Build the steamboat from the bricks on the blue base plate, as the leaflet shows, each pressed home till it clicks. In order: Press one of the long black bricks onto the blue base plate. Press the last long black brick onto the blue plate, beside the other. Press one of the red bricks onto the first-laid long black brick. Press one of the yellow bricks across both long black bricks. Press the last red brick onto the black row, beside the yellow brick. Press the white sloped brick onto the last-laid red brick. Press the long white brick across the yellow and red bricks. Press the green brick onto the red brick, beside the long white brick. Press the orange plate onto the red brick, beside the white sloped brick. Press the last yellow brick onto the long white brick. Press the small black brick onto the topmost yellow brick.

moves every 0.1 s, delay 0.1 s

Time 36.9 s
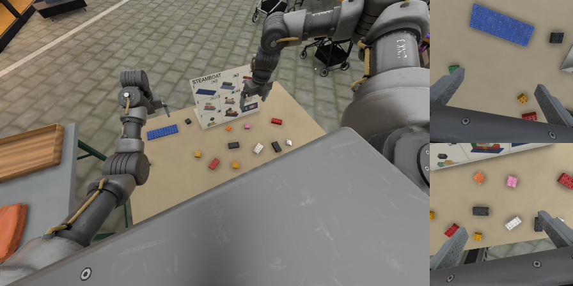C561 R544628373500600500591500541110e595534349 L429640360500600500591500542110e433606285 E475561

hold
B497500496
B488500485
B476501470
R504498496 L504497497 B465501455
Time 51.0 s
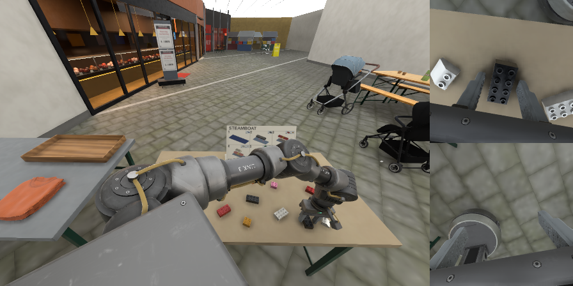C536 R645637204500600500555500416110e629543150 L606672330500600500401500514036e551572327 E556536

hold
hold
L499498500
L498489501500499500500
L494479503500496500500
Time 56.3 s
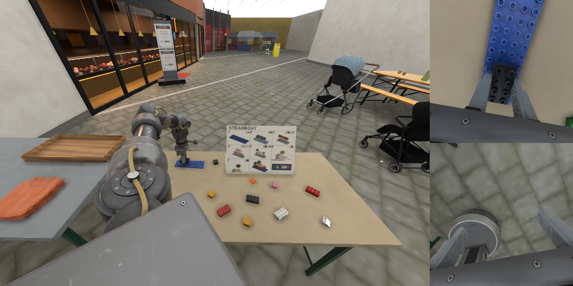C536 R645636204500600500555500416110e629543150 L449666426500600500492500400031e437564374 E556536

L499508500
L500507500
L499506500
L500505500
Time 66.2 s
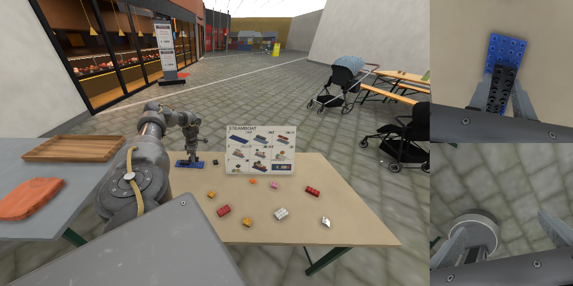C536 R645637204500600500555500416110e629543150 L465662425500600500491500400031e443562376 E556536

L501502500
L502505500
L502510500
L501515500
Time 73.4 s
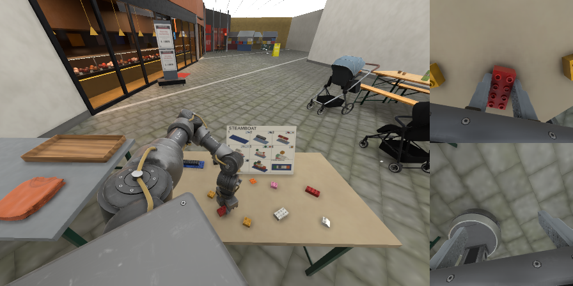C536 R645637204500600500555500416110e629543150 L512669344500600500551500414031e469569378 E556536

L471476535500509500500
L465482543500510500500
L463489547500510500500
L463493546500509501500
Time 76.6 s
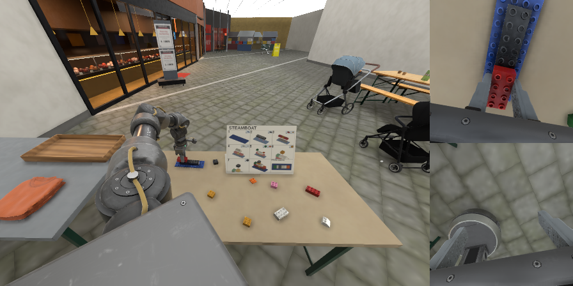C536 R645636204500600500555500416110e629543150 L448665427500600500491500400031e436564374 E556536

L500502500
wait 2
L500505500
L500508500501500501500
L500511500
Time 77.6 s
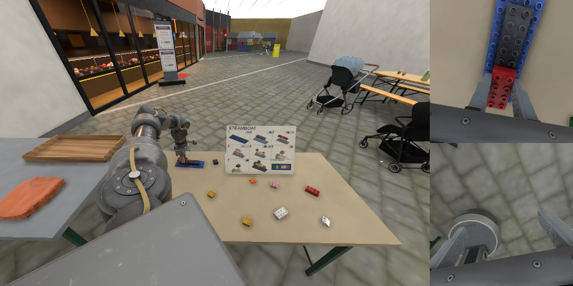C536 R645636204500600500555500416110e629543151 L448666428500600502491502400031e436565375 E556536

L500505500
L500501500499500500510
L500500500499500500509
hold
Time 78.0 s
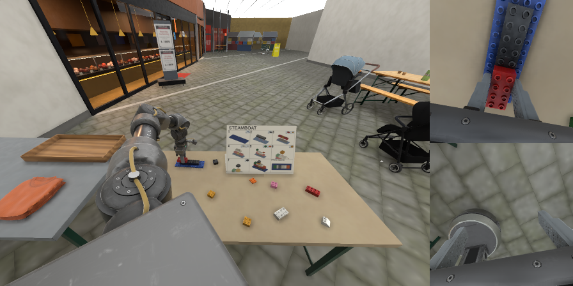C536 R645636204500600500555500416110e629543150 L448666427500600501492501400041e436564373 E556536

L500498499
L500496499500500500512
L500489500
L502481498
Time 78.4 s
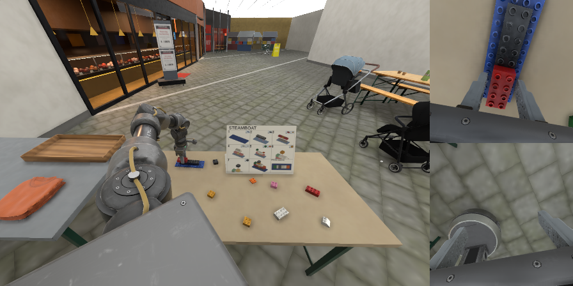C536 R645636204500600500555500416110e629543150 L448664427500600501491501400052e435564374 E556536

L509475488500503500500
L518473476500506500500
L527479464500509500500
L533488458500509500500
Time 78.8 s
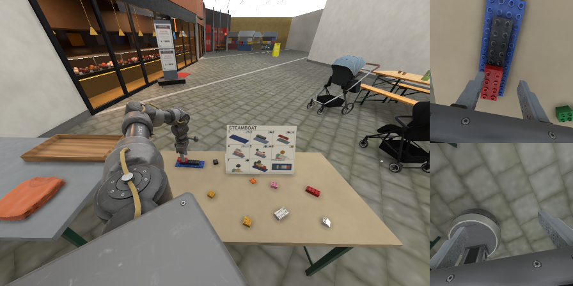C536 R645636204500600500555500416110e629543150 L454655419500600501485501401052e427560370 E556536

L535496455499509500500
L536500455499510500500
L536501453499510500500
L536502453499510500500
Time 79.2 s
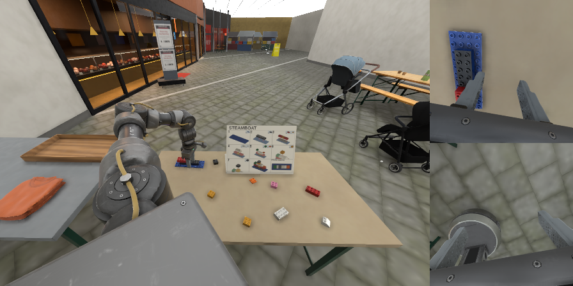C536 R645636204500600500555500416110e629543150 L467654402499600501472501404052e423560368 E556536

L536502453499509499500
L537503454499510499500
L536504454499510500500e521499511
L535505454499510500500e526498512
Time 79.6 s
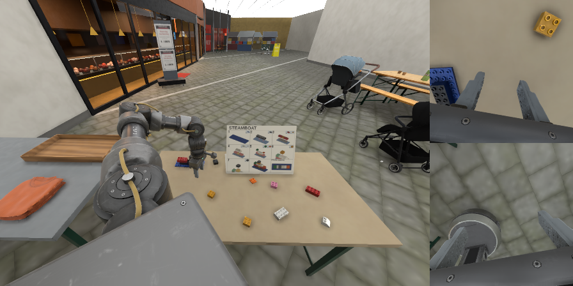C536 R645636204500600500555500416110e629543150 L481655384500600501460501408052e428560371 E556536

L535507455499509500500
L532509458499509500500
L525512468499507500500
L517514478499505500500
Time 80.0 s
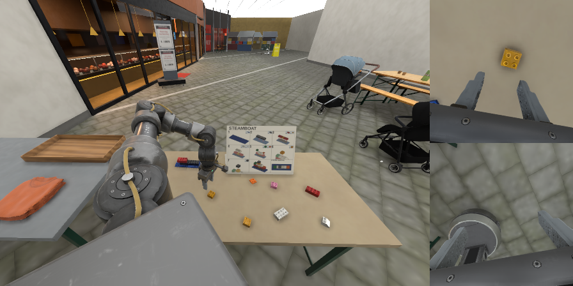C536 R645637204500600500555500416110e629543150 L493659368500600500450500414052e440561375 E556536

L508511489499503500500
hold
hold
hold
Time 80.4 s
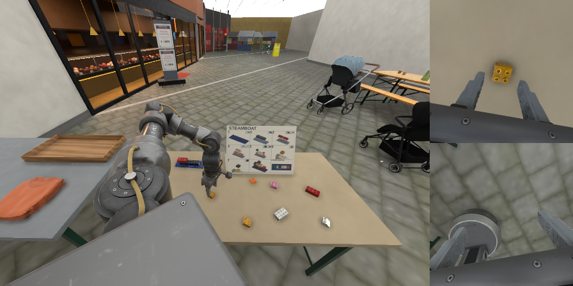C536 R645636204500600500555500416110e629543150 L495661365499600500447499415052e444562376 E556536

hold
L500506500
L499513499
L498520499
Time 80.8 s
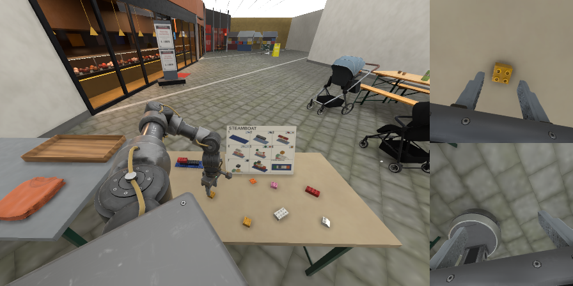C536 R645637204500600500555500416110e629543150 L495664365500600500447499415052e444563376 E556536

L499523500500499499500
L500521500
L500516500
L500508500
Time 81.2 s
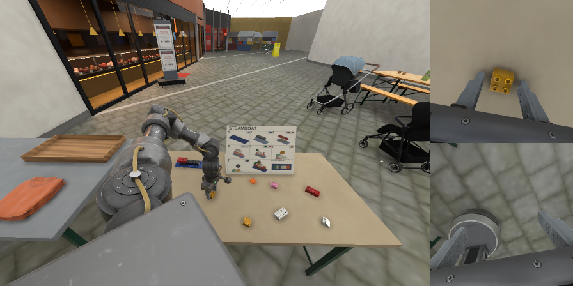C536 R645636204500600500555500416110e629543150 L495672365500600499448500415052e446566376 E556536

L500503500
hold
L500500500501500500470
hold
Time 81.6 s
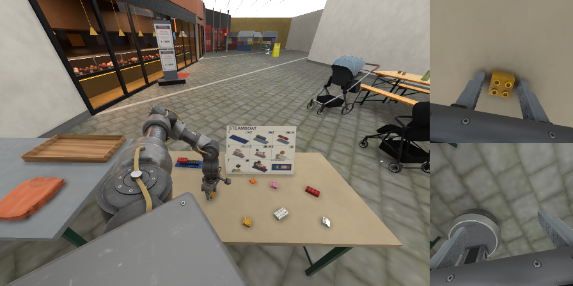C536 R645637204500600500555500416110e629543150 L495672365500600500448500415052e447567376 E556536

hold
hold
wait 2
L499498500
L499489501
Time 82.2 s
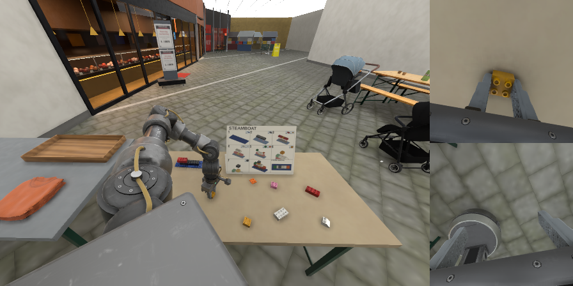C536 R645637204500600500555500416110e629543150 L495672365500600500448500415031e446567376 E556536

L497479504500498500500
L490472517500495500500
L481471531499492500500
L473475543499490500500
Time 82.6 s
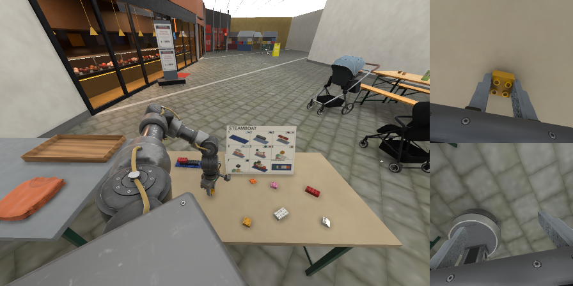C536 R645637204500600500555500416110e629543150 L493664369500600500452501413031e439563375 E556536

L469481548500489501500
L468487550500489501500
L469490551501489500500
L468492551501489500500
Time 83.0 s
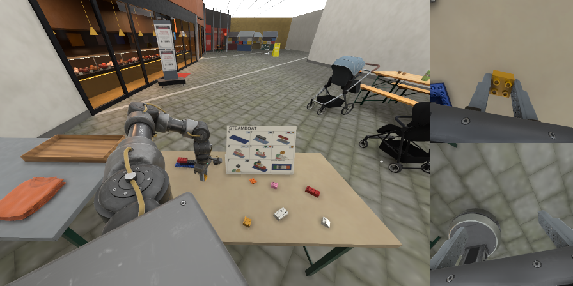C536 R645636204500600500555500416110e629543150 L481657388500600499465499407031e429561371 E556536

L468493551501490500500
L468494551500490500500
L468495552500490501500
L469497551501489501500e514498507
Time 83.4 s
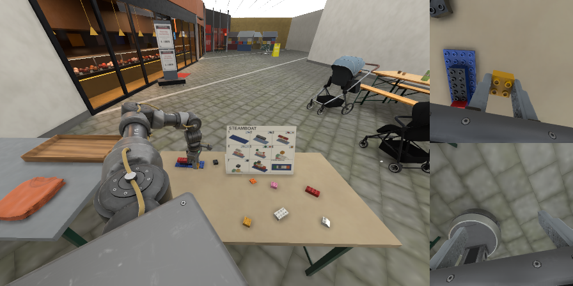C536 R645636204500600500555500416110e629543150 L469655407501600499478499402031e429560371 E556536

L470500548501490501500e520498509
L478506538501492500500
L486511524501495500500
L494509511
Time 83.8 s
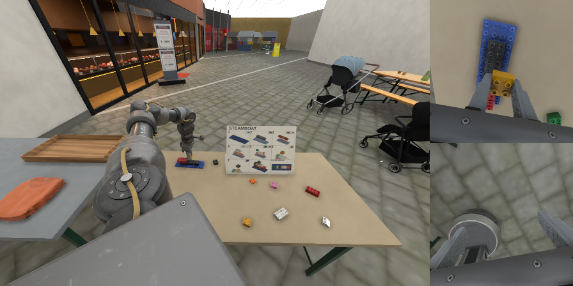C536 R645636204500600500555500416110e629543150 L459655424501600499490499400031e436561374 E556536

hold
hold
L500500500
L500500500
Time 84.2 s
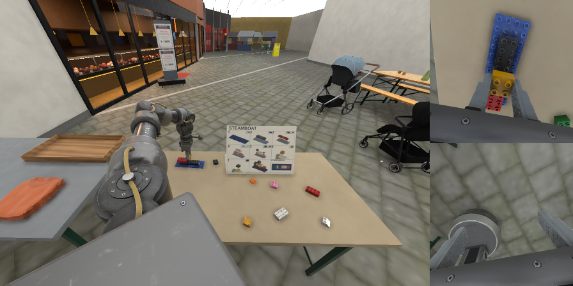C536 R645636204500600500555500416110e629543150 L458657426500600500491500400031e437561374 E556536

L501502500
L502505499501500501500
L502510500
L501515500
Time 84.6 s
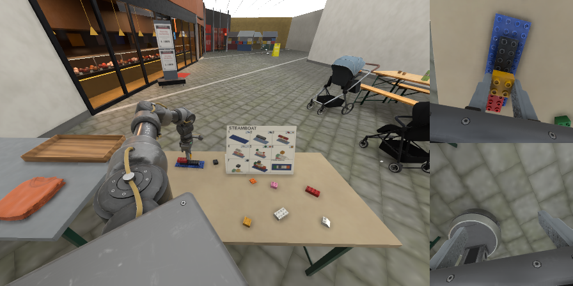C536 R645636204500600500555500416110e629543150 L458658426500600501491501400031e438562374 E556536

L500515500
L498513500
L498509500
L499507500
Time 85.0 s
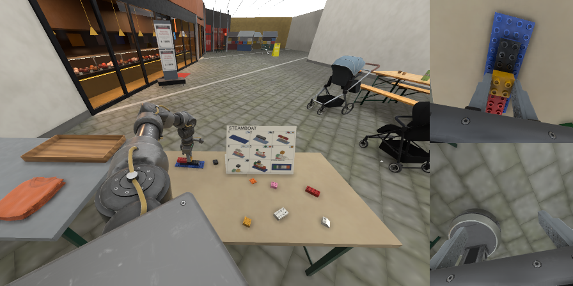C536 R645636204500600500555500416110e629543150 L458664426499600501491501400031e439564375 E556536

L500505500
hold
hold
hold
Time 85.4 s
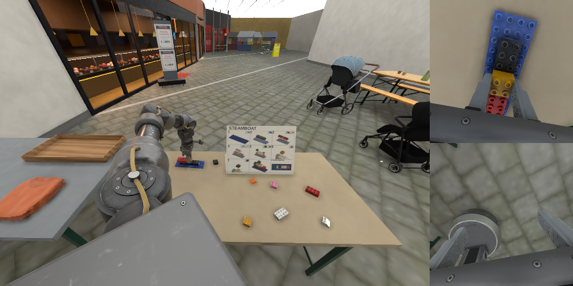C536 R645637204500600500555500416110e629543150 L458665426500600501491501400031e440564375 E556536

L500505500499500500500
L500508500
L500511500
L500511500
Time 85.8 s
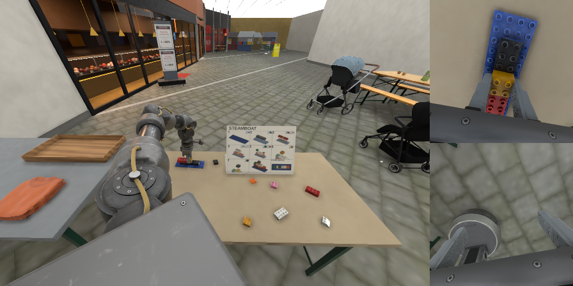C536 R645637204500600500555500416110e629543151 L458666427499600501491501400031e441565376 E556536

hold
hold
hold
L500505500
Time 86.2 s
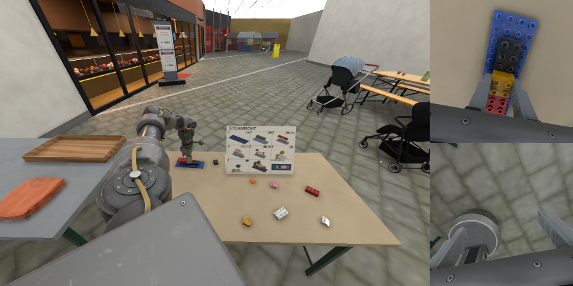C536 R645637204500600500555500416110e629543151 L458666427500600501491501400031e441565376 E556536

L500501499499500500510
L500500499499500500509
hold
hold
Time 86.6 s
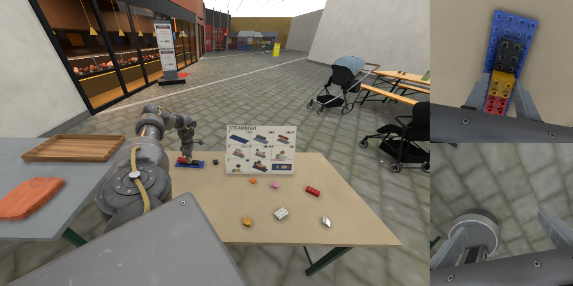C536 R645636204500600500555500416110e629543150 L458666426500600500491500400040e441565375 E556536

L500497499500500500512
L500489500
L501478500
L505464496
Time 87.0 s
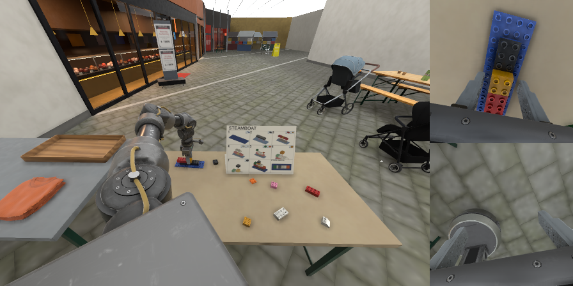C536 R645636204500600500555500416110e629543150 L458662426500600500491500400052e439563374 E556536

L512456489
L524458479
L535468471
L543480466
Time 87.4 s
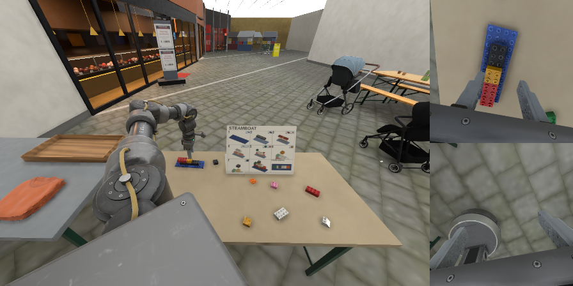C536 R645636204500600500555500416110e629543150 L466647419500600501491501400052e433558373 E556536

L546488464
L547494463
L547497462e516495506
L546499461e520495507
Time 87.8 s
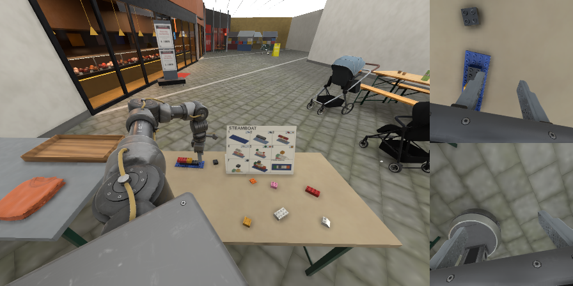C536 R645637204500600500555500416110e629543150 L484644405499600501492501400052e435558374 E556536

L547500461e525495507
L547501462
L547500463
L547500462
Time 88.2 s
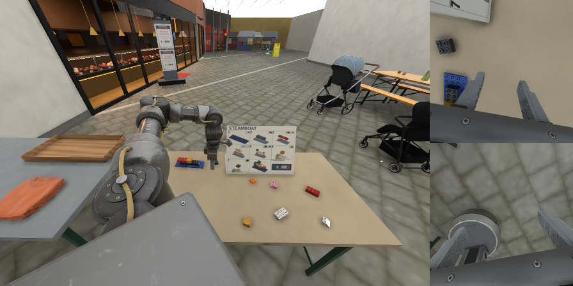C536 R645636204500600500555500416110e629543150 L501644390499600501492501400052e446556377 E556536

L547500461e541493507
L546500462e544490506
L546499462e547491504
L546499462e548495502
